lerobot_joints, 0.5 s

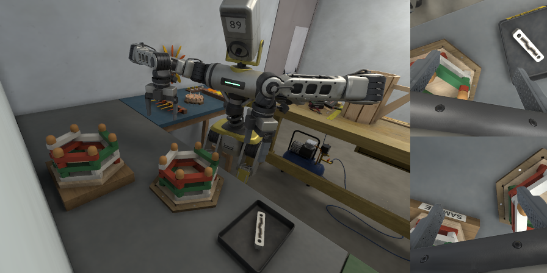R joints 110 48 -96 116 -74 93 -133, 380 -174 214, 0 0 -100, -34 94 0, 100. L joints 123 56 -112 116 109 -88 12, 381 226 215, 0 0 -100, 71 71 0, 100. Torso joints 432. Base. Camera 956 367 553, -76 -43 -48, -53 84 9
{"right_j1.pos": 109.8, "right_j2.pos": 48.2, "right_j3.pos": -95.9, "right_j4.pos": 115.7, "right_j5.pos": -74.2, "right_j6.pos": 92.5, "right_j7.pos": -132.9, "right_grip.pos": 91, "left_j1.pos": 123.1, "left_j2.pos": 55.6, "left_j3.pos": -111.8, "left_j4.pos": 116.3, "left_j5.pos": 109.1, "left_j6.pos": -87.6, "left_j7.pos": 11.7, "left_grip.pos": 91, "t1.pos": 431.5, "forward.pos": 0.0, "left.pos": 0.0, "turn_left.pos": 0.0}

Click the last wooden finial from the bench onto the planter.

{"done": true}
